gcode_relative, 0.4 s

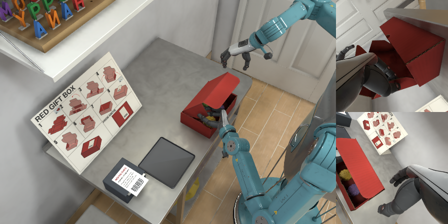R 476 -113 232, -1 -5 -100, 94 33 -2, 66, tips 15 6 124, 21 87 126, 4 88 125. L 501 95 120, 98 5 -17, -6 100 -5, 0, tips 15 -32 124, 21 -44 123, 4 -45 124. Base. Camera 204 801 1116, 33 -50 -80, -83 -55 0

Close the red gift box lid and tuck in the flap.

T1 G91 G1 X16.9 Y78.2 Z-19.3 A-4.5 B19.6 C-20.1 S66.0
